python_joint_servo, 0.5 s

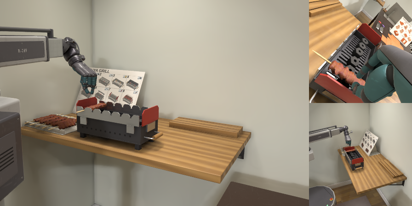R joints 8 91 102 -38 -101 101, 595 -190 200, -1 -2 -100, -39 -92 2, 0, tips 16 36 120, 16 61 122, 6 35 85, -9 31 77, -18 32 69. Torso joints 682. Base. Camera -700 -584 427, 98 7 -20, 8 -100 3
arm.servo_j([0.134, 1.594, 0.102, -0.655, -1.755, 1.771])
arm.gripper.move(0.000)
arm.move_thumb(0.016, 0.036, 0.120)
arm.move_index(0.016, 0.061, 0.122)
arm.move_middle(0.006, 0.035, 0.085)
arm.move_ring(-0.009, 0.031, 0.077)
arm.move_little(-0.018, 0.032, 0.069)
torso.move(0.682)
base.move(0.000, 0.000, 0.000)

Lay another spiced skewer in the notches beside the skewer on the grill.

arm.servo_j([0.005, 1.552, 0.143, -0.529, -1.783, 1.946])
arm.gripper.move(0.012)
arm.move_thumb(0.015, 0.025, 0.122)
arm.move_index(0.015, 0.069, 0.123)
arm.move_middle(0.006, 0.036, 0.086)
arm.move_little(-0.018, 0.032, 0.070)
